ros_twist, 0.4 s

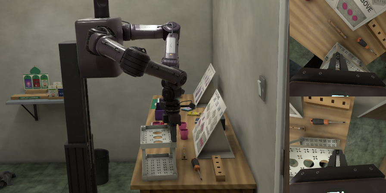R 379 -224 194, 0 0 -100, 23 -97 0, 10. L 358 10 194, 0 0 -100, 63 -78 0, 10. Base. Camera 419 -1874 787, -9 97 -23, 100 8 -5

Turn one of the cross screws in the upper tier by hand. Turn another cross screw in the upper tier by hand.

right_twist: {linear: {x: 0.001, y: -0.001, z: 0.001}, angular: {x: 0.00, y: 0.02, z: -2.17}}
right_gripper: {position: 0.000}
left_twist: {linear: {x: -0.002, y: 0.001, z: 0.000}, angular: {x: 0.00, y: -0.01, z: -2.17}}
left_gripper: {position: 0.000}
cmd_vel: {linear: {x: 0.000, y: 0.000}, angular: {z: 0.000}}
